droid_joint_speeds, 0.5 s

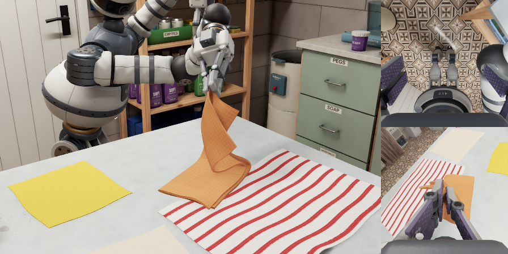R joints 102 -21 -136 92 79 -77 38, 440 -501 180, 5 -86 -51, -94 13 -31, 4. L joints 157 7 85 76 -45 -102 71, 344 -8 196, 0 0 -100, 0 -100 0, 120. Torso joints 390. Camera 543 -1384 451, -15 91 -38, 99 16 -1

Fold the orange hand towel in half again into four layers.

[0.06, 0.14, 0.07, -0.27, -0.04, -0.05, 0.12, 1.00, 0.00, 0.00, 0.00, 0.00, 0.00, 0.00, 0.00, 0.00, 0.000]
